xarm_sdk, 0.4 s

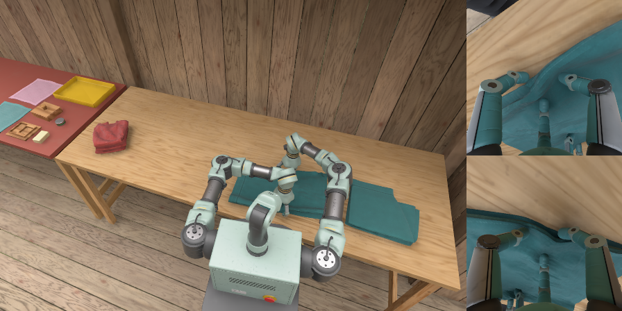R 607 -91 17, -1 0 -100, -10 -100 0, 54, tips 0 -36 146, 30 17 146, -30 18 146. L 398 -72 17, 1 0 -100, 9 100 0, 55, tips 0 35 146, 31 -18 146, -30 -18 146. Base. Camera -390 -35 1226, 66 16 -74, 20 -98 -3
right.set_servo_cartesian([607.5, -91.2, 17.0, -179.9, 0.4, -5.5])
right.set_gripper_position(323)
right.move_thumb(0.0, -35.9, 146.1)
right.move_index(29.6, 17.0, 146.2)
right.move_middle(-30.2, 17.7, 145.6)
left.set_servo_cartesian([397.9, -72.2, 17.0, -179.8, 0.3, 174.9])
left.set_gripper_position(328)
left.move_thumb(0.0, 35.2, 145.8)
left.move_index(31.2, -18.2, 146.1)
left.move_middle(-30.3, -17.5, 145.6)
base.move(0.0, 0.0, 0.0)

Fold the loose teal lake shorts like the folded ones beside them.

right.set_servo_cartesian([608.0, -91.5, 12.7, -180.2, 0.4, -5.6])
right.set_gripper_position(102)
right.move_thumb(0.0, -20.1, 142.0)
right.move_index(14.1, 8.5, 141.4)
right.move_middle(-13.3, 7.9, 141.4)
left.set_servo_cartesian([398.1, -71.2, 12.9, -179.7, 0.0, 175.0])
left.set_gripper_position(91)
left.move_thumb(0.0, 19.7, 142.9)
left.move_index(13.5, -7.9, 141.0)
left.move_middle(-12.1, -7.2, 140.8)
base.move(0.0, 0.1, 0.0)
